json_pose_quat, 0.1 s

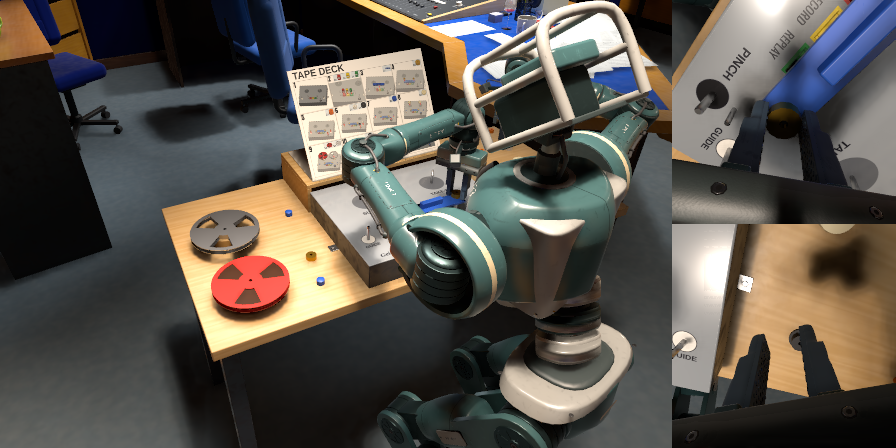R 349 -401 177, 0 0 -100, 26 -97 0, 26. L 316 -165 134, 0 0 -100, 98 22 0, 27. Base. Camera -332 768 838, 62 -52 -59, -65 -76 -2
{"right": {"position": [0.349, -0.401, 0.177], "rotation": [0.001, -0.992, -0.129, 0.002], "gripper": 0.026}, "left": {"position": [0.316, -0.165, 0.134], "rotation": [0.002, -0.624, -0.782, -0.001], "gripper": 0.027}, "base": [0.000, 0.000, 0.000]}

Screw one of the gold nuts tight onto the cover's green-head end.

{"left": {"position": [0.315, -0.165, 0.134], "rotation": [0.002, -0.631, -0.776, -0.001], "gripper": 0.000}}
